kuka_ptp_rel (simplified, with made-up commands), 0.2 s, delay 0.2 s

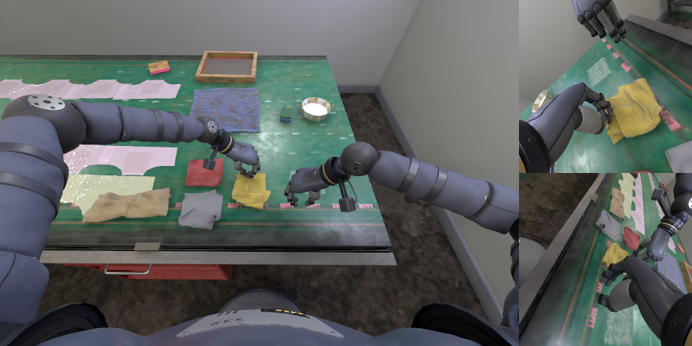R joints 51 52 -72 117 74 -57 -20, 409 -123 942, -2 -8 -100, 21 97 -9, 20, tips 15 29 124, 23 64 126, 6 64 126, -10 40 66, -21 40 60. L joints 86 23 -123 76 -40 32 108, 538 41 899, 0 -2 -100, 0 100 -2, 0, tips 17 -43 122, 24 -54 125, 7 -53 124, -10 -43 56, -22 -42 51. Torso joints 799. Base. Head 0 55. Camera 122 0 1499, 57 0 -82, 0 -100 0

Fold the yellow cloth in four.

R: PTP_REL {A1 0.60, A2 -2.01, A3 -0.27, A4 -2.00, A5 -0.02, A6 -0.84, A7 -0.36}
R: GRIP(20.5)
L: PTP_REL {A1 2.29, A2 1.39, A3 -0.91, A4 2.69, A5 -0.15, A6 -0.60, A7 1.85}
